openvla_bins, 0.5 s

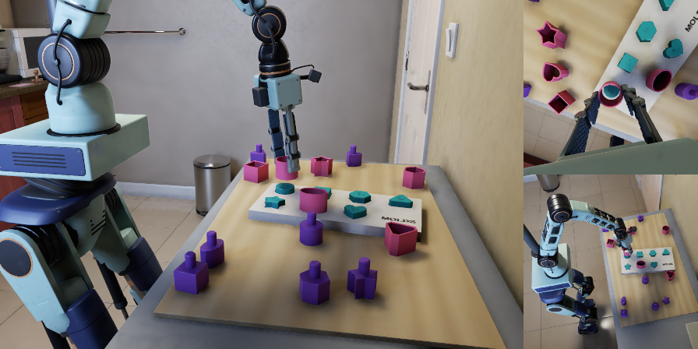R 53 -35 981, 13 91 38, 45 29 -85, 48. Base. Camera 1251, -1 -95 -33

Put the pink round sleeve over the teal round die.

126 135 130 128 128 128 71 128 128 128
